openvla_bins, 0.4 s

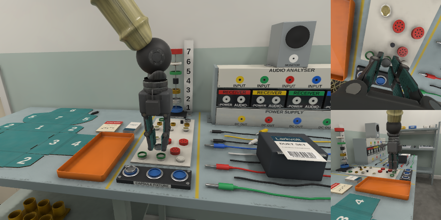R -20 87 550, 4 95 31, 98 2 -18, 24. Base. Camera 316, -3 -95 -31

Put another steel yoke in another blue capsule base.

123 140 106 128 128 128 50 128 128 128
